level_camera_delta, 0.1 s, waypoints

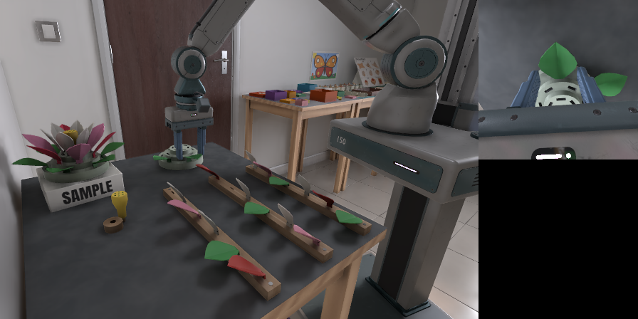R -124 252 679, -3 100 4, -82 0 -58, 51. Base. Camera 1080, 1 37 93, 100 -2 0

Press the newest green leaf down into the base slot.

R497496503509500506500 B500500500
